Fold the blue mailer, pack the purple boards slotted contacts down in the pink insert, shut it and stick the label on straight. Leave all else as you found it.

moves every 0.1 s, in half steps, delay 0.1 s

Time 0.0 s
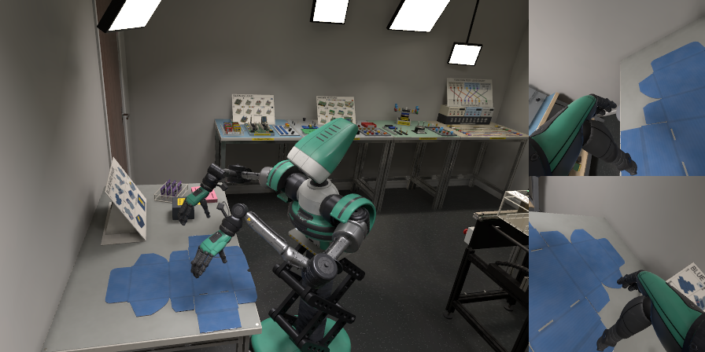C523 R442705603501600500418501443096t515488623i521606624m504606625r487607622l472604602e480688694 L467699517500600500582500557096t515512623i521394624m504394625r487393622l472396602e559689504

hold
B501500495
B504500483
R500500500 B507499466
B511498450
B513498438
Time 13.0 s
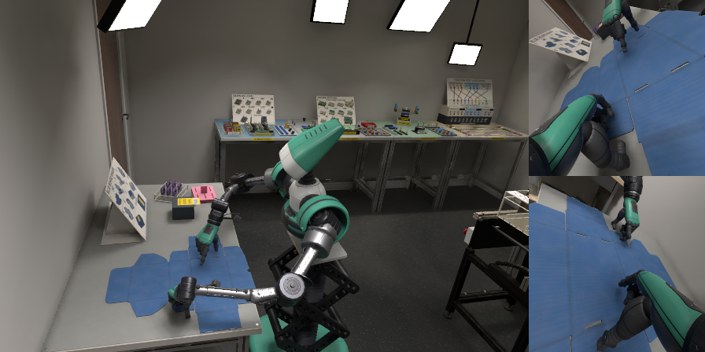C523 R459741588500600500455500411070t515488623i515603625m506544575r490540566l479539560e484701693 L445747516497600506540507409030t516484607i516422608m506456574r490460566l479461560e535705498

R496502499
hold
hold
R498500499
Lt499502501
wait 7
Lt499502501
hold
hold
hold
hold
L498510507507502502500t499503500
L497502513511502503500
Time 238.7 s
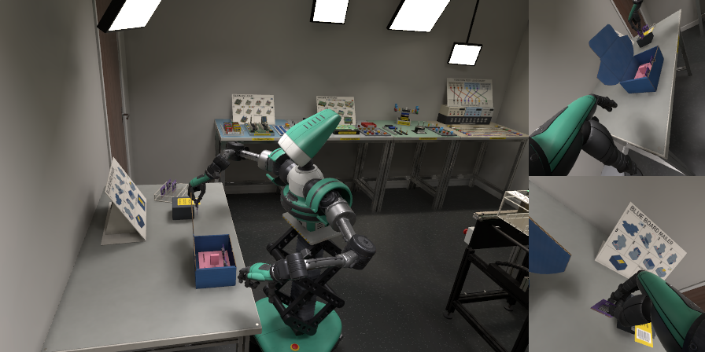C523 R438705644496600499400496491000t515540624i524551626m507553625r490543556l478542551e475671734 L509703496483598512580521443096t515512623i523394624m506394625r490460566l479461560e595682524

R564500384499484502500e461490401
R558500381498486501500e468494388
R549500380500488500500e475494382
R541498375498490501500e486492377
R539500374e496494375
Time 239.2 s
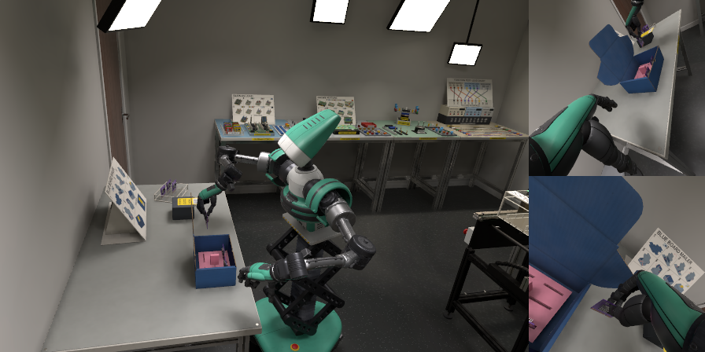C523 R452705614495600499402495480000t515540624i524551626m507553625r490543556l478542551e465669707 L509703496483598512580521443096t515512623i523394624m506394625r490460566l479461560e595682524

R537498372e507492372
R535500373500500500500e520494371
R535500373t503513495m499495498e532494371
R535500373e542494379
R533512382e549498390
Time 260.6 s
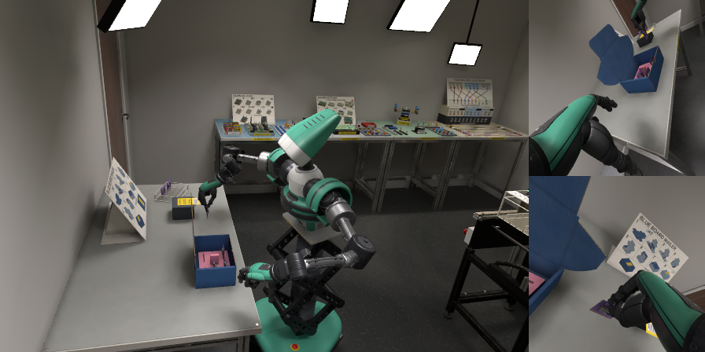C523 R451705634493600499401493488000t515539624i524550626m506552625r490543556l478542551e469674721 L508703496483598512580521443096t515512623i523394624m506394625r490460566l479461560e595682524

R538498376e482470370
R531498376e495470373
R527500377e506484374
R527506381e515496384
R523530399e520510402
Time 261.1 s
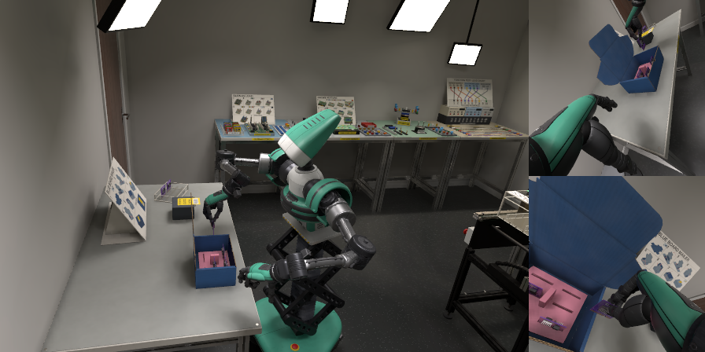C523 R460705603493600500401493488000t515539624i524550626m506552625r490543556l478542551e465669688 L509703496483598512580521443096t515512623i523394624m506394625r490460566l479461560e595682524

R517550425e517520431
R508558461
R501550489
R498528501
hold
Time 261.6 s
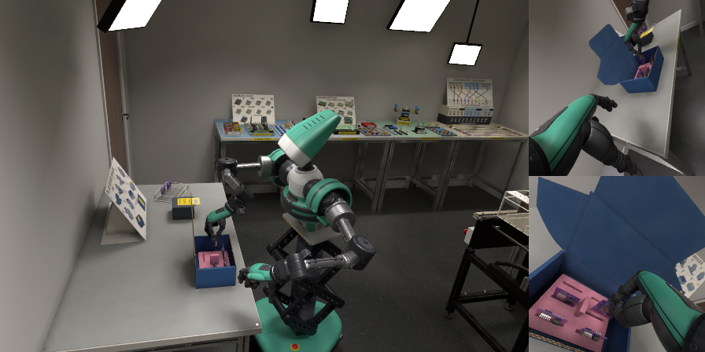C523 R464716586493600499401493488000t515539624i524550626m506552625r490543556l478542551e468673672 L508703496483598512580521443096t515512623i523394624m506394625r490460566l479461560e595682524

hold
hold
hold
hold
hold
hold
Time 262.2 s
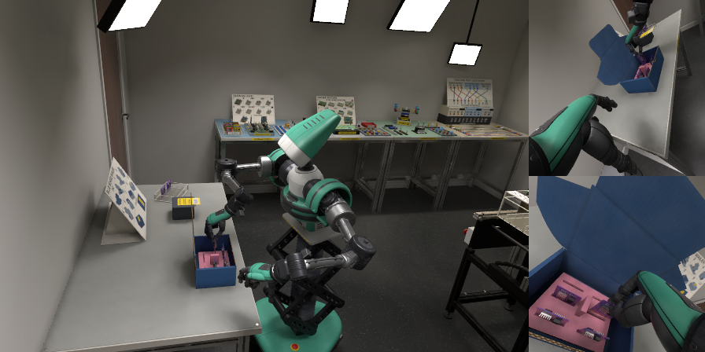C523 R464717586493600499401493488000t515539624i524550626m506552625r490543556l478542551e468674673 L508703496483598512580521443096t515512623i523394624m506394625r490460566l479461560e595682524

hold
hold
hold
hold
hold
hold
hold
hold
hold
hold
hold
Rt504515495i498492497
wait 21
R498516507497504503500
R496532509495506505500
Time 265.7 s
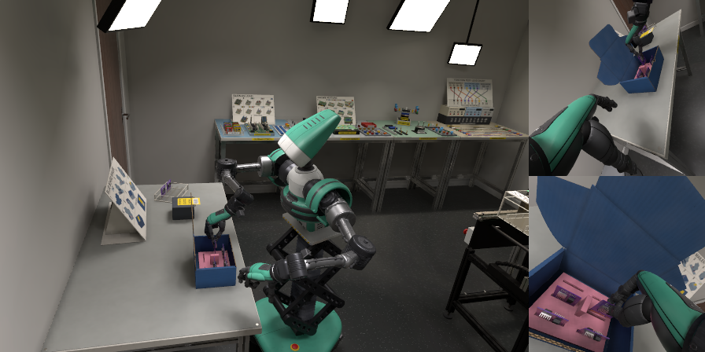C523 R464717586493600499401493488000t515539624i525550626m506552625r490543556l478542551e468674673 L509703496483598512580521443096t515512623i523394624m506394625r490460566l479461560e595682524

R498532507t503516494i497491497
R499520502498502501500
R500514500
R502512499
R502512499
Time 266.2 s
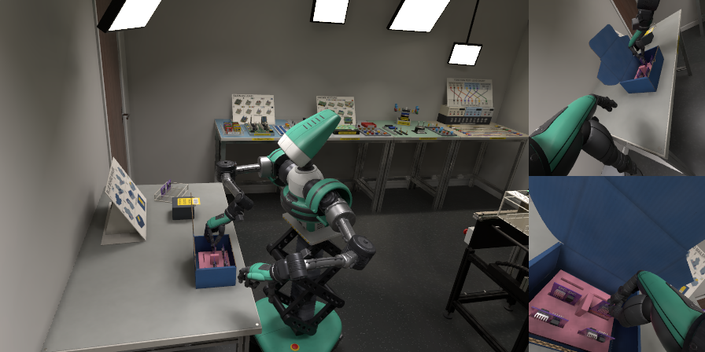C523 R463723587491600497401491491000t515539624i525549625m506552625r490543556l478542551e468677674 L508703496483598512580521443096t515512623i523394624m506394625r490460566l479461560e595682524

R501512502
R501516502
R500518500
R500524500e501504498
R500526500
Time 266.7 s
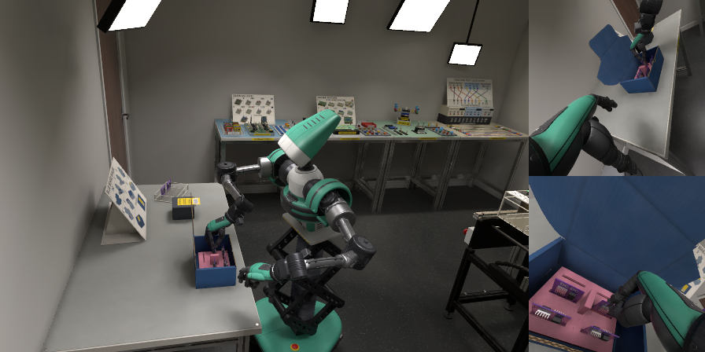C523 R463727587491600497401491491000t515539624i525549625m506552625r490543556l478542551e468679674 L509703496483598512580521443096t515512623i523394624m506394625r490460566l479461560e595682524

R500518500
hold
hold
hold
hold
hold
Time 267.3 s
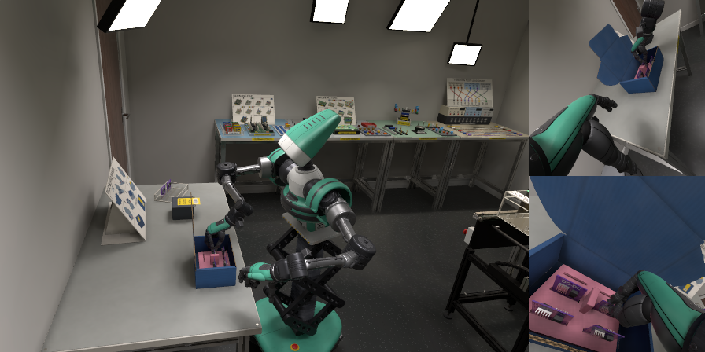C523 R463730587491600496401490491000t515539624i525549625m506552625r490543556l478542551e468679674 L509703496483598512580521443096t515512623i523394624m506394625r490460566l479461560e595682524

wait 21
Rt504516494m500495498
Rt502508498i498497499m500498499
Rt500499500i500501500m499500500
Rm500501500
Rt500499500i500502501m500502500
Rt500499499m500503500
Rt500498499i501505501m500505500
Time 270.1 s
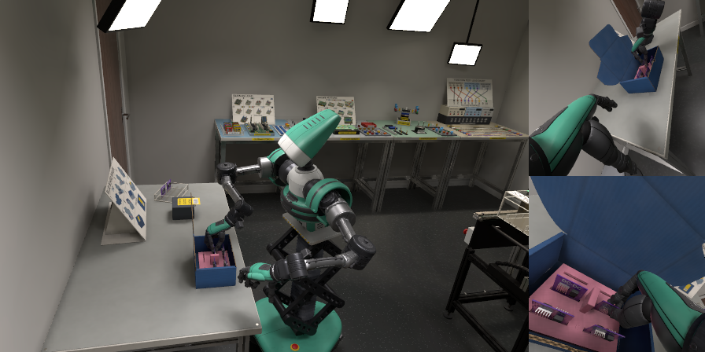C523 R463730587491600496401491491000t515536625i524549625m506552625r490543556l478542551e468680674 L509703496483598512580521443096t515512623i523394624m506394625r490460566l479461560e595682524

Rt500492500i500513500m500510501r500499502l500499501
Rt500491500i501515499m500511501r500498506l501498505
Rt500495500i499515497m500510501r500499504l500498504
Rt500501501i499506499m500503501r500499503l501498506
R501488502t500504500i499499500m500498500r500498504
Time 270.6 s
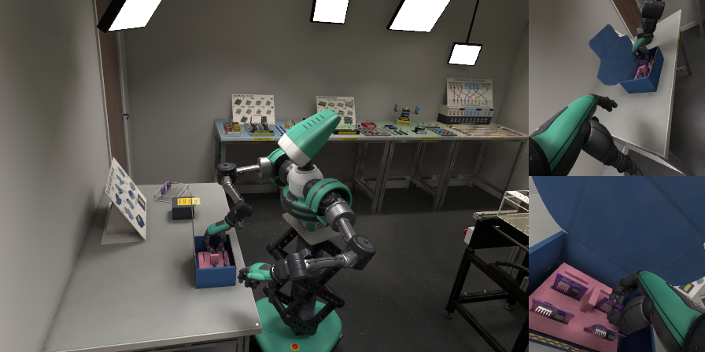C523 R463731587491600497401491491021t515529624i524566624m506565625r490541561l478540555e468680674 L508703496483598512580521443096t515512623i523394624m506394625r490460566l479461560e595682524

R501474502t500503500i500495501l501499504
R498444509r500499503
R495410522r500500502
R488412557e485458554
R480448596r500501501e481474592
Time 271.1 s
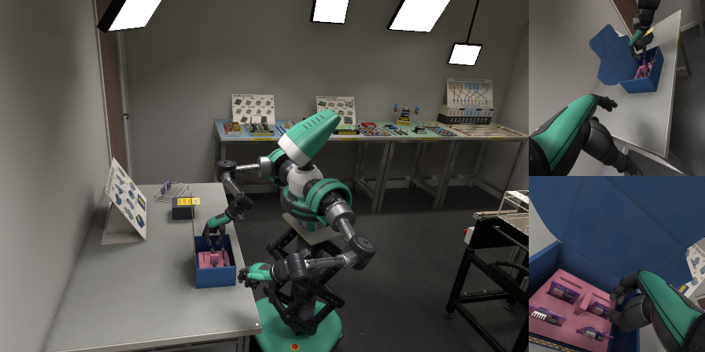C523 R462717590491600496401491491015t515532624i524561625m506562625r490539565l479539559e466673679 L509703496483598512580521443096t515512623i523394624m506394625r490460566l479461560e595682524

R473484623e483492622
R471498632500500500500e493502636
R467500633e507502643
R464500630e521502643
R452502624502504499500e533502634
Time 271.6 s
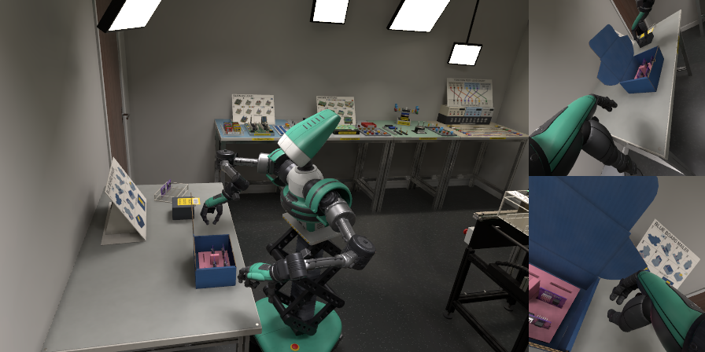C523 R456713618491599496401490491015t515532624i524561625m506562625r490540566l479539559e465673706 L508703496483598512580521443096t515512623i523394624m506394625r490460566l479461560e595682524

R438502618503506497500e542502621
R426502613503510497500e548500611
R424502611501510498500e555500597
R424504611501510498500e555504585
R424502611501510496500e557500576
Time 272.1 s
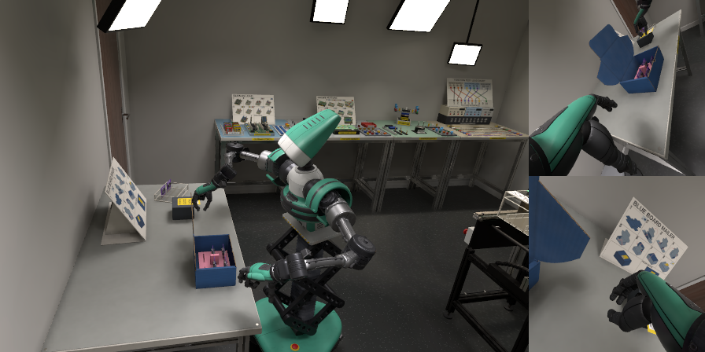C523 R439714651493600497400493497015t515532624i524561625m506562625r490540566l479539559e479673740 L508703496483598512580521443096t515512623i523394624m506394625r490460566l479461560e595682524

R423502609501510496500
R423498607501510498500
R423504609501510498500
R424502611501510498500
R424502611501510498500
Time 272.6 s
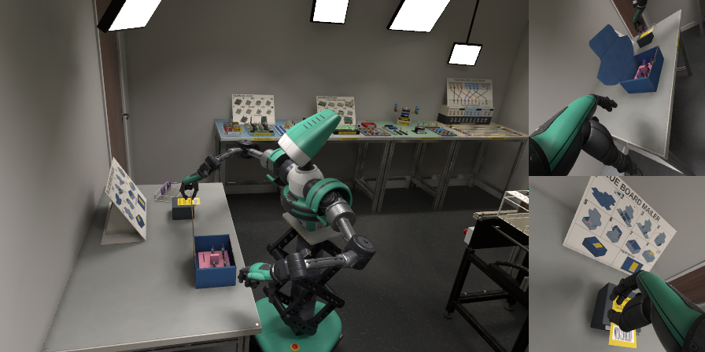C523 R421715676496600498400496505015t515532624i524561625m506562625r490540566l479539559e489673751 L509703496483598512580521443096t515512623i523394624m506394625r490460566l479461560e595682524

R423502609501510498500
R423502609501510498500
R423500609501510498500
R425500609501510498500
R423502609499510498500
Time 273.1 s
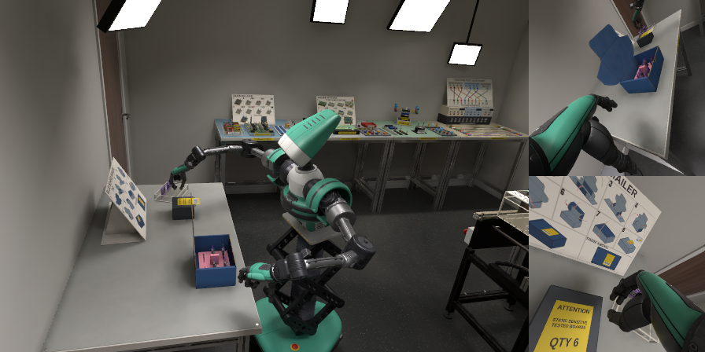C523 R402715704499600500401499513015t515532624i524561625m506562625r490540566l479539559e493673755 L509703496483598512580521443096t515512623i523394624m506394625r490460566l479461560e595682524

R424504605500506500500
R430508601e479496485
R446518576
R469526546
R488528516
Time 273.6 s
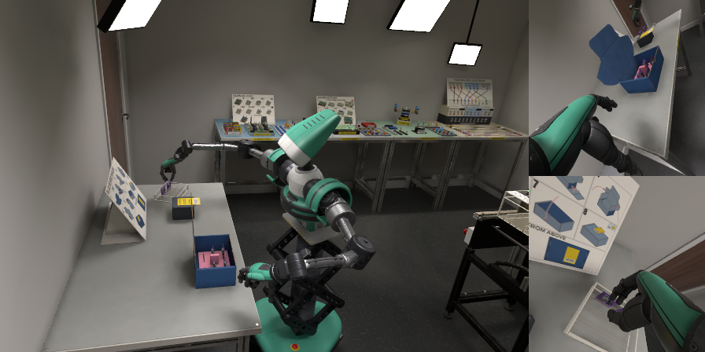C523 R384717730501600499402501518015t515532624i524561625m506562625r490540566l479539559e489673752 L508703496483598512580521443096t515512623i523394624m506394625r490460566l479461560e595682524

hold
R499502498
R499500498
hold
hold
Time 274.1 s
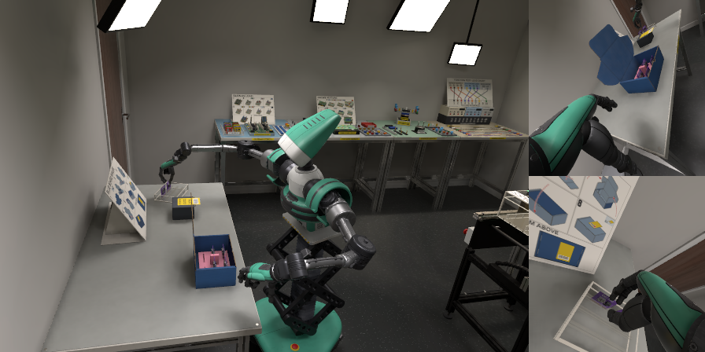C523 R382721732500600500402500517015t515532624i524561625m506562625r490540566l479539559e489674751 L509703496483598512580521443096t515512623i523394624m506394625r490460566l479461560e595682524

hold
hold
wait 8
R480514501
R461530502
R467546500
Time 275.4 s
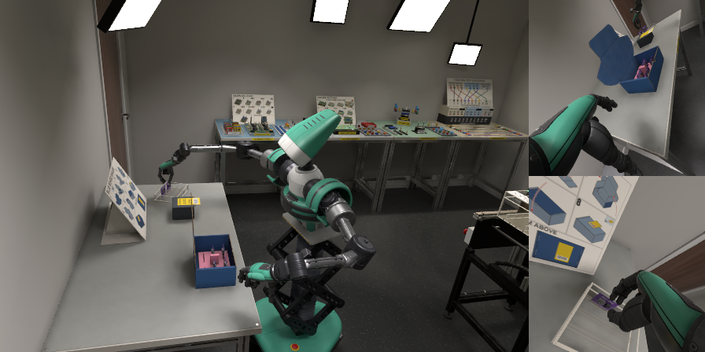C523 R379723732500600500402500517015t515532624i524561625m506562625r490540566l479539559e486675748 L509703496483598512580521443096t515512623i523394624m506394625r490460566l479461560e595682524

R484548500
R496532501
hold
hold
Rt500502500i500498500m500498500
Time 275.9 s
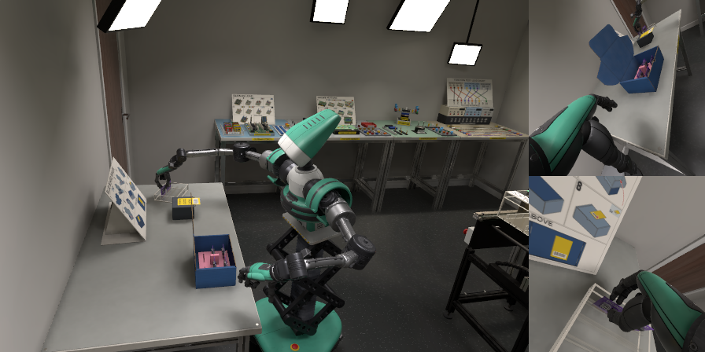C523 R376730732500600500402500517015t515532624i524561625m506562625r490540566l479539559e484677746 L509703496483598512580521443096t515512623i523394624m506394625r490460566l479461560e595682524

Rt500504500i500496500m500496500
Rt500504500i500495500m500496500
Rt500504500i500495500m500495500
Rt500504500i500495500m500495500
Rt500504500i500495500m500495500
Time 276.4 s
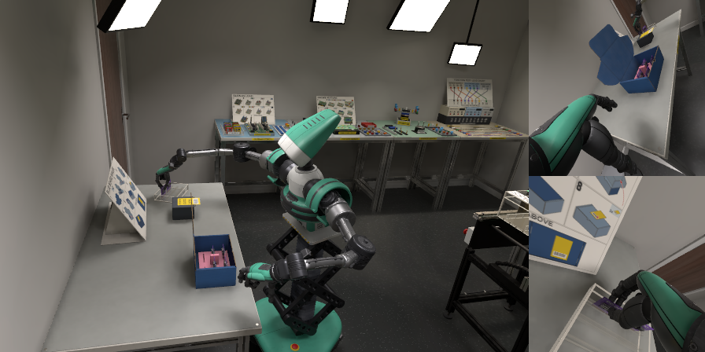C523 R376730732500600500402500517004t515537624i524556625m506557625r490540566l479539559e484677746 L509703496483598512580521443096t515512623i523394624m506394625r490460566l479461560e595682524

Rt500504500i500495500m500495500
hold
Rt500505498i499498499m500499499
Rt501511496i498496498m500497498r500500497l500501498
Rt502515494i498494497m500495496l501500497
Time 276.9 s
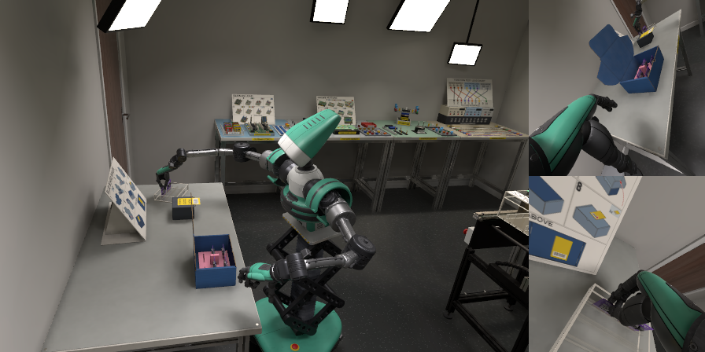C523 R376730732500600500402500517000t515539624i524552626m506553625r490540566l479539559e484677746 L509703496483598512580521443096t515512623i523394624m506394625r490460566l479461560e595682524

Rt502513495r500500497l501500497
Rt501513495i498492497m500493497r500500497l501500497
Rr500500497
Rr500500497l500500498
Rm499494497r500500497l500500498
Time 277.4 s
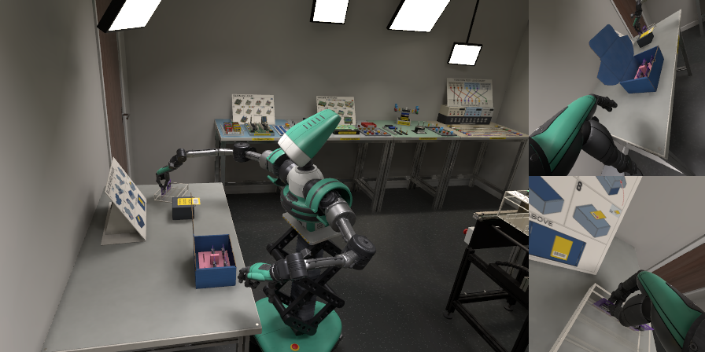C523 R376730732500600500402500517000t515540624i524552626m507552625r490540561l479539555e484677746 L508703496483598512580521443096t515512623i523394624m506394625r490460566l479461560e595682524

hold
R500496500r500501498l500501498
R500484500
R500464500
R502432499t502513495r499501499l500501499
R503406497
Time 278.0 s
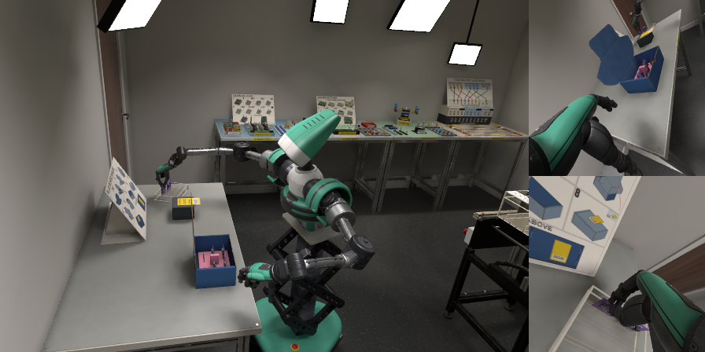C523 R376723732500600500402500518000t515540624i524552625m507552625r490541557l479540552e484675746 L508703496483598512580521443096t515512623i523394624m506394625r490460566l479461560e595682524

R511392487
R523398469r500501499l500501499
R546432438e517482516
R566470412e523490523
R577494399e523494523
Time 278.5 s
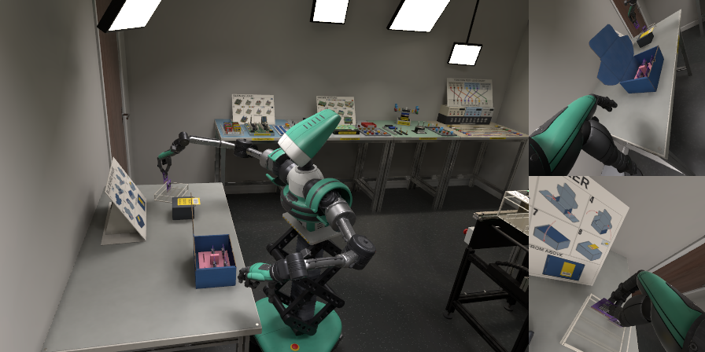C523 R383704723499600500402499518000t515540624i524552625m507552625r490542556l478542551e485671748 L508703496483598512580521443096t515512623i523394624m506394625r490460566l479461560e595682524

R580502396e516502514
R580502394500498500500e508502508
R580504394501494502500
R580504394499492504500
R581502394499490504500
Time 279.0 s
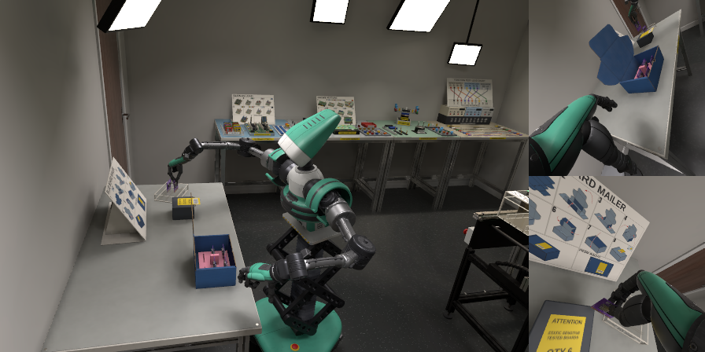C523 R402704697497600501401497515000t515540624i524552625m507552625r490542556l478542551e490671752 L508703496483598512580521443096t515512623i523394624m506394625r490460566l479461560e595682524

R581502394500490506500
R581504392500490506500
R580504394500490506500e472494472
R580504394499490504500e466490466
R580502396499490504500
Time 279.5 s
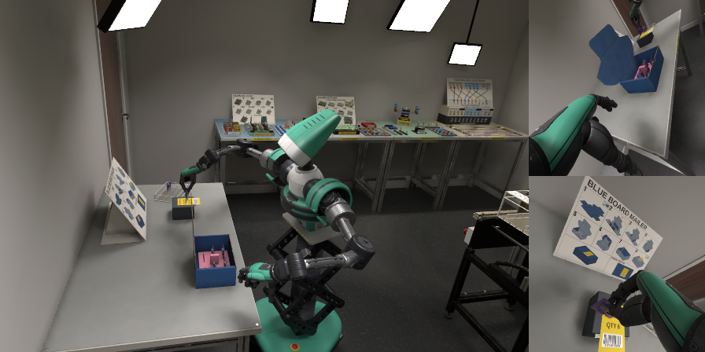C523 R424704668490599500401490506000t515540624i524552625m507552625r490542556l478542551e484670747 L508703496483598512580521443096t515512623i523394624m506394625r490460566l479461560e595682524

R580504396500490506500
R580502396502490506500
R580502394502490506500
R578502395500490506500e450488406
R576502395500490506500
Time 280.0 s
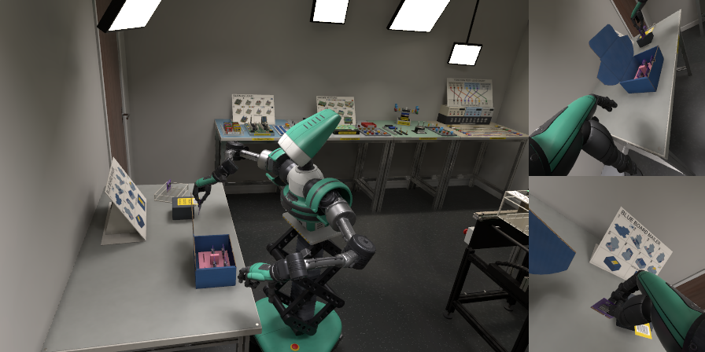C523 R444705641484599499401484498000t515540624i524552625m507552625r490542556l478542551e472669728 L508703496483598512580521443096t515512623i523394624m506394625r490460566l479461560e595682524

R568500391500490506500
R556500384500490506500
R538502378499492504500e480492371
R524500374499494502500e492490370
R518498371e504492373
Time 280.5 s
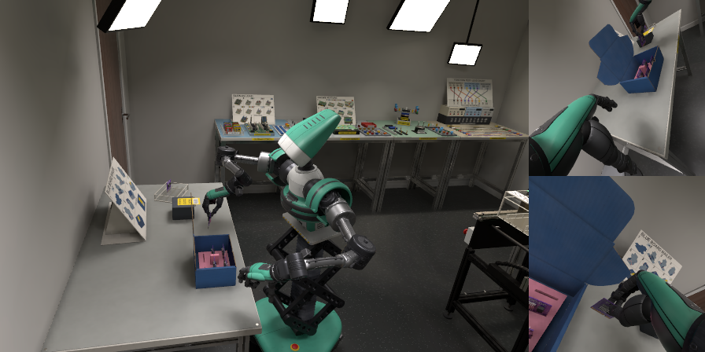C523 R456705615479598498403479491000t515540624i524552625m507552625r490542556l478542551e465668703 L508703496483598512580521443096t515512623i523394624m506394625r490460566l479461560e595682524

R518500371e516496372
R516500372e527496375
R516500372e537498381
R514500372e547500382
R513508377e554502393
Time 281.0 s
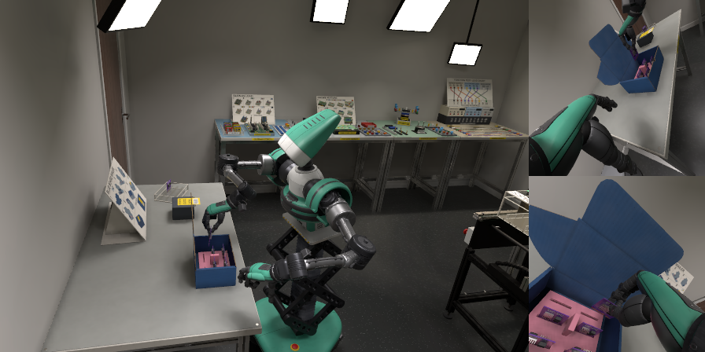C523 R461705582479598498403479491000t515540624i524552625m507552625r490542556l478542551e470667670 L509703496483598512580521443096t515512623i523394624m506394625r490460566l479461560e595682524

R505538403
R497564433498500501500
R489570468
R489554489
R492530500
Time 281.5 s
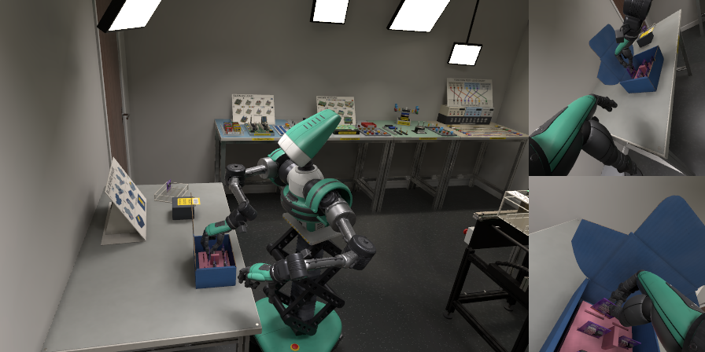C523 R461718563479598498403479491000t515540624i524552625m507552625r490542556l478542551e480673651 L508703496483598512580521443096t515512623i523394624m506394625r490460566l479461560e595682524

hold
hold
hold
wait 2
R497498503
Rt502513496i499494498m499493497r500501500
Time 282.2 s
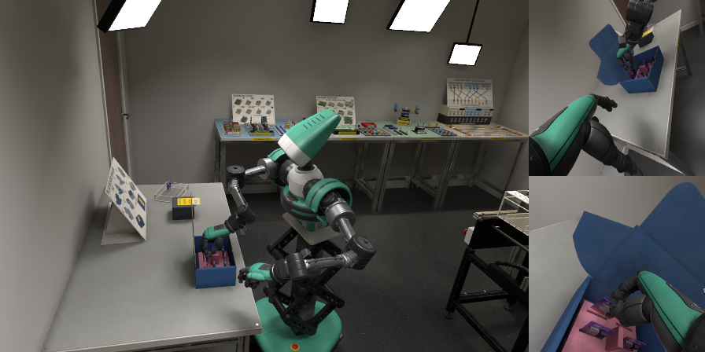C523 R461719563479598498403479491000t515540624i524552625m507552625r490542556l478542551e480674651 L508703496483598512580521443096t515512623i523394624m506394625r490460566l479461560e595682524

hold
hold
hold
hold
hold
hold
hold
R500500500
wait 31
R497504503500488500500
